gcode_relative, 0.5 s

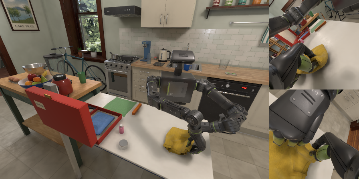R 565 37 853, -12 -35 -93, 30 88 -37, 3, tips 16 34 125, 21 52 126, 5 51 126, -13 47 122, -28 49 109. L 458 70 863, -10 -29 -95, 31 90 -31, 2, tips 15 -35 124, 21 -52 126, 6 -52 126, -13 -45 120, -28 -49 109. Base. Camera 1088 -211 1469, -88 -14 -45, -17 99 1

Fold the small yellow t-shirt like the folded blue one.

T1 G91 G1 X-5.3 Y-13.4 Z29.9 A3.2 B-1.1 C0.0 S0.0
T2 G91 G1 X-5.1 Y-12.6 Z29.1 A2.4 B-0.9 C-0.2 S0.0
